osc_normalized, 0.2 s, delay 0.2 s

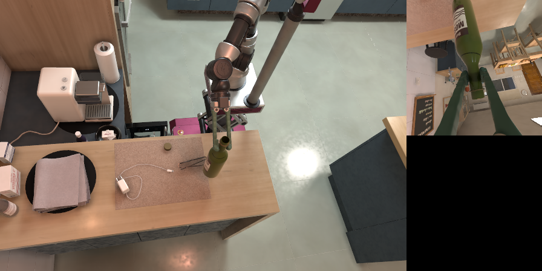R 252 529 1361, -1 82 -57, -100 -2 0, 27. Camera 504 901 2219, -20 -43 -88, -98 15 14

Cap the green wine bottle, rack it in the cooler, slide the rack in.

[-0.135, -0.084, -0.089, 0.004, -0.001, 0.064, 1.00]
